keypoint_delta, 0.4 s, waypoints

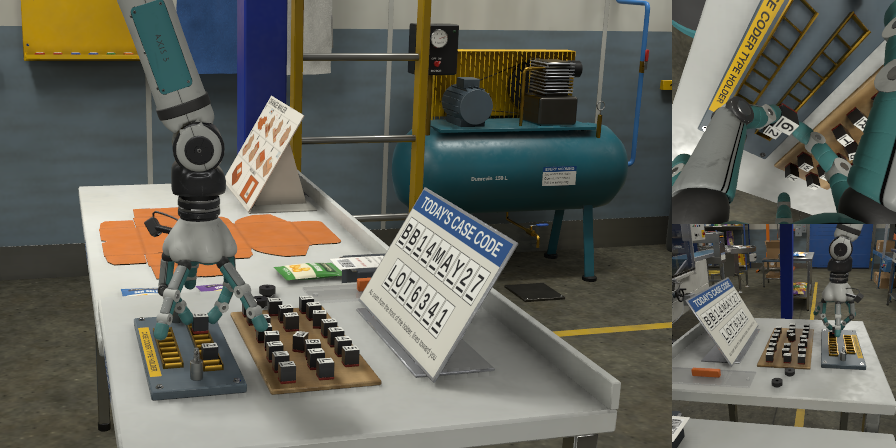R -185 498 1396, 1 100 0, 100 -1 -4, 86, tips 0 -18 146, 111 -36 130, 10 14 147, -69 95 129, -111 -36 130. Base. Camera 563, 1 25 97, 100 -2 0

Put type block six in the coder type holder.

R451504512514499500484501501t500505498i501499499m497492496r500500500l499499499
